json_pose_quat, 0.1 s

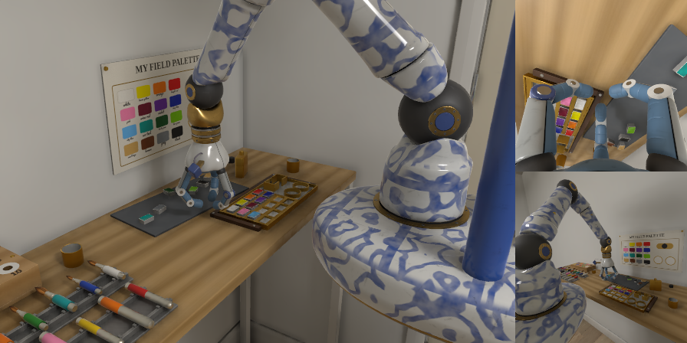R 478 62 39, -1 0 -100, 99 -13 -1, 26, tips 0 -21 133, 18 11 133, -18 10 132. Base. Camera -77 761 474, 49 -79 -37, -85 -53 1
{"arm": {"position": [0.478, 0.062, 0.039], "rotation": [0.001, -0.751, -0.661, 0.005], "gripper": 0.026, "thumb": [0.000, -0.021, 0.133], "index": [0.018, 0.011, 0.133], "middle": [-0.018, 0.010, 0.132]}, "base": [0.000, 0.000, 0.000]}

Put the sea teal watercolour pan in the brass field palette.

{"arm": {"position": [0.520, 0.097, 0.041], "rotation": [0.001, -0.671, -0.742, 0.001]}}
